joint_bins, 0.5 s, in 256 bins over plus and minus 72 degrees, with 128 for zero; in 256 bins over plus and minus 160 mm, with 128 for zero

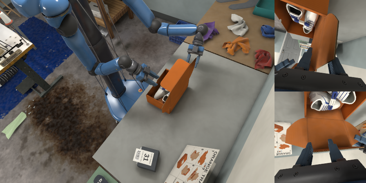R joints -13 -3 131 6 -80 -8, 518 -88 1118, 69 27 -67, -38 92 -2, 45. L joints 14 28 74 56 -98 -81, 625 160 1065, 17 -80 -57, 98 21 0, 46. Torso joints 802. Base. Camera 901 -555 2030, -41 32 -85, 79 59 -15

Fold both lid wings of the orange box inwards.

165 141 115 175 104 75 125 129 130 128 117 125 127 124 128 128 128 128
